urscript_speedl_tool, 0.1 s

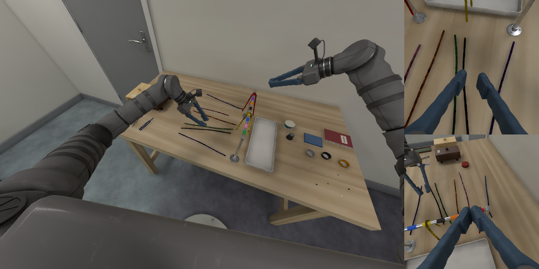R 314 333 550, -65 60 47, 51 -12 85, 0. L 11 520 492, 60 79 -9, -32 14 -94, 20. Camera 619, 0 79 61, 100 0 0

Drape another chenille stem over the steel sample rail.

speedl(in_tool([0.000, 0.000, 0.000, 0.00, 0.00, 0.00]), a=5) # right
rq_move(255) # right
speedl(in_tool([-0.104, 0.151, 0.044, -0.35, -0.56, 0.12]), a=5) # left
rq_move(213) # left
